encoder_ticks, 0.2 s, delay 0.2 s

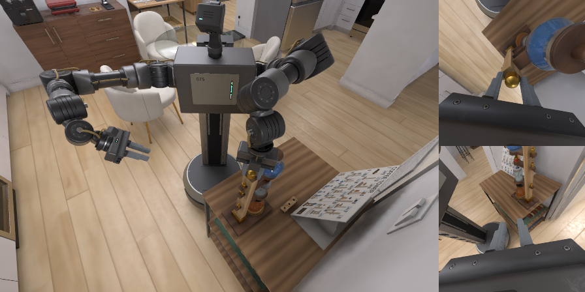R joints 110 62 -96 106 -51 48 -117, 485 -247 379, -7 80 -60, 100 8 0, 24. L joints 131 6 -124 76 -73 46 138, 577 124 403, 1 -1 -100, 29 96 -1, 38. Torso joints 715. Base. Camera 921 3 953, -64 2 -77, 1 100 2
3296,2754,952,3250,1463,2597,722,24,3541,2116,641,2913,1217,2573,3615,38,715,0,0,2048

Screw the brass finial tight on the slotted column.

3296,2754,952,3250,1463,2597,722,24,3578,2105,561,2947,1331,2616,3205,24,715,0,0,2048
